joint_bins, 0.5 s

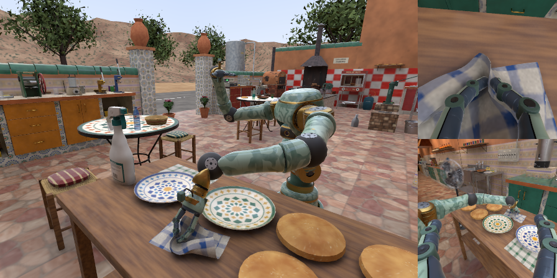R joints 78 33 -10 101 -55 81 -109, 367 -92 1171, -8 99 -7, 100 8 2, 83, tips 0 -50 96, 0 49 97. L joints 89 61 -85 63 -126 59 -31, 542 490 827, 45 46 -76, 72 -70 0, 0, tips 0 8 98, 0 -3 99. Torso joints 249. Camera 509 889 1167, -8 -96 -28, -100 8 0

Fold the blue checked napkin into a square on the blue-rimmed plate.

128 128 128 128 128 128 128 255 128 128 128 128 128 128 125 126 129 123 133 126 125 0 128 145 134 128 104 138 128
